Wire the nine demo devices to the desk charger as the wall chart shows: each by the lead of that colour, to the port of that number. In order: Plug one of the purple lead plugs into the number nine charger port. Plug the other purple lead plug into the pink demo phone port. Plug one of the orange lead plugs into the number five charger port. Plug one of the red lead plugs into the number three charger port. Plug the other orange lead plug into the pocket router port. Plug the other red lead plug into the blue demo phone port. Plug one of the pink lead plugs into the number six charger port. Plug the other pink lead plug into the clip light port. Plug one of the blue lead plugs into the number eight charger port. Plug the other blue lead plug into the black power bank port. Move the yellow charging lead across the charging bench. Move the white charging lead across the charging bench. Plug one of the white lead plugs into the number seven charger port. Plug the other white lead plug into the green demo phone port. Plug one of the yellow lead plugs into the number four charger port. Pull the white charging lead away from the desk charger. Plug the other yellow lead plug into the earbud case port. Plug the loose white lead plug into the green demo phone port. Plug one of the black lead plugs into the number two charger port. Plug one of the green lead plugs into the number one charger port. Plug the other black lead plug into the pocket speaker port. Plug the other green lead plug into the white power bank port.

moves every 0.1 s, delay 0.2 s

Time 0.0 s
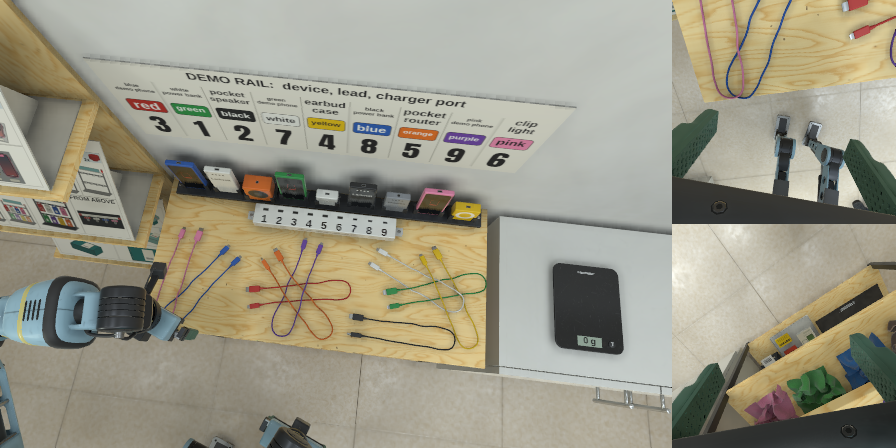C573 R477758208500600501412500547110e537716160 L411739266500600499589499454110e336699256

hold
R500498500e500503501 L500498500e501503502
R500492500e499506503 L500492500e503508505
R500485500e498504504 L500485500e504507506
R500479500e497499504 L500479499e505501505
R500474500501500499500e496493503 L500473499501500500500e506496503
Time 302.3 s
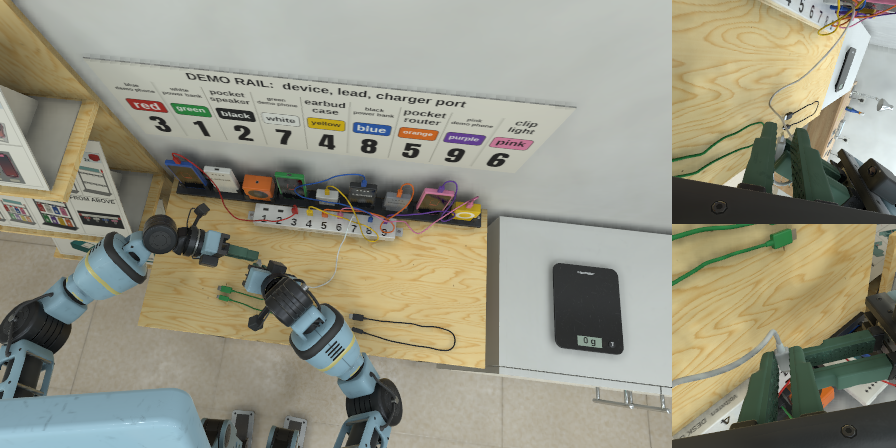C573 R453757299457577547417446512011e519756222 L450755306586550489549413494014e345732261

L483491502
L488493502
L493495501
hold
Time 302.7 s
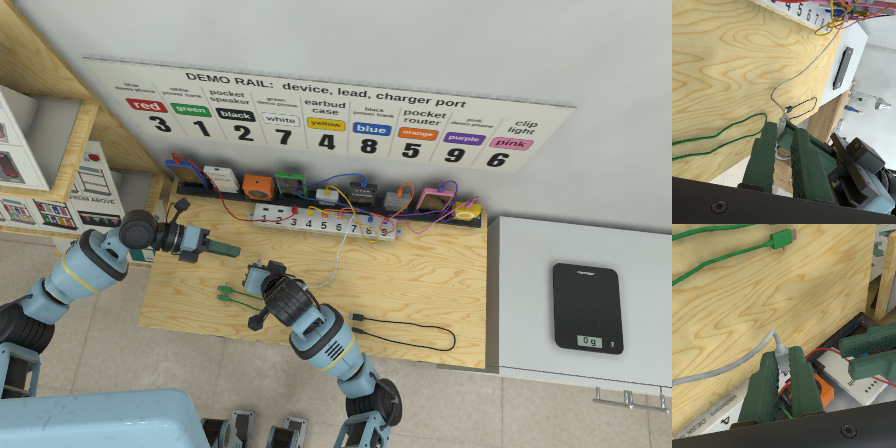C573 R453757299457577547417446512011e519756222 L441750307586550489549413493014e338730260

L499500500
hold
hold
R501496501504495495500 L491498489500500500508
R502492502508489490500 L481495476e471496488
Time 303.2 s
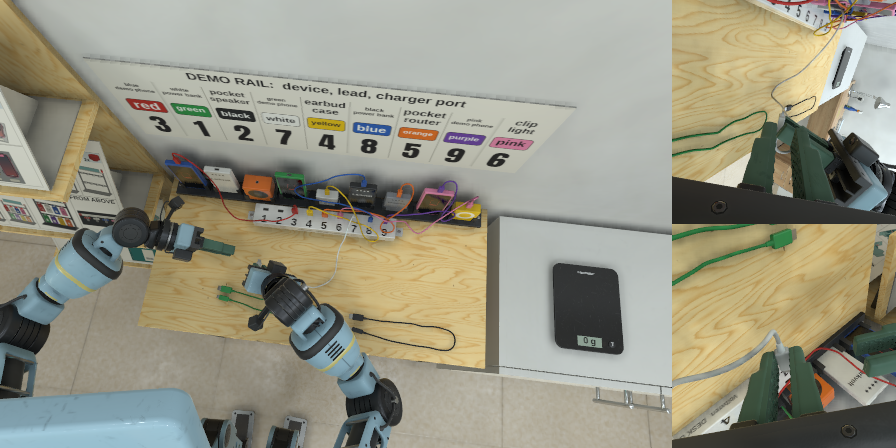C573 R453757299457577547417446512011e519756222 L439748307586550489549413493014e337729260

R503489503512484486500 L469491466
R504488503514481482500 L461489460
R505487505515479480500 L455490461
R504487506515479479500 L450492466
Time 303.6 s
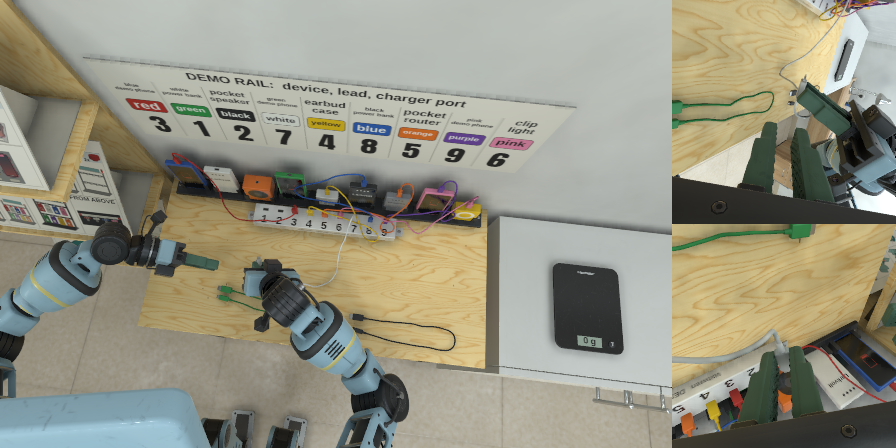C573 R454752300463577551407466484011e524750226 L426745293586550490550413493022e319727251

R504487507514479479500 L445495474
R504487509513479479500 L442498482
R505489510513480478500 L447500489e470480467
R505490511513480477500 L455500495
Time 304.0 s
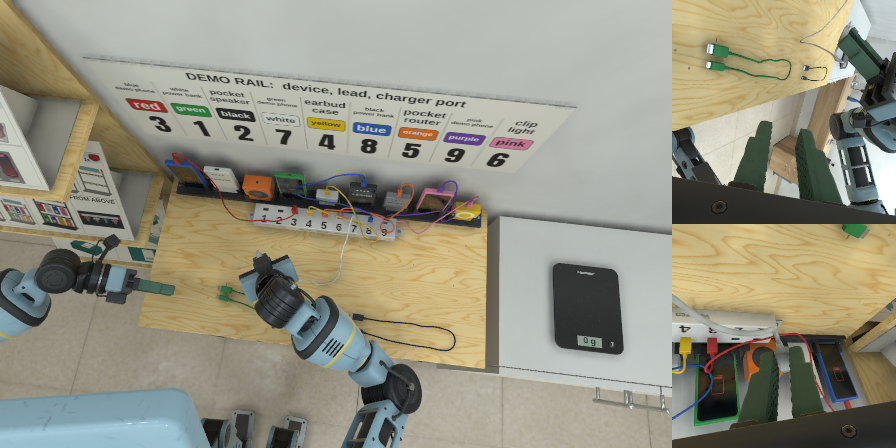C573 R456747302469577557411498454011e527743230 L405743282586550490550414493022e304723238

R505490512513480477500 L466500498
R505491512512480477500 L476501499
R504493513511480476500 L487501499499500500500
R503493514511481476500
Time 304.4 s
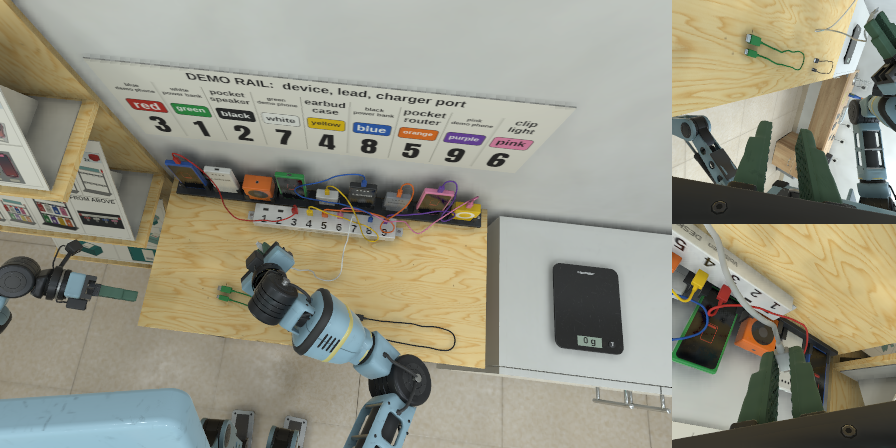C573 R458742308479574564440542432011e531732236 L387743280586550490550414493022e293715225

R504493514511481476500
R504494514510481475500
R504494514510482474500
R504494514510483474500
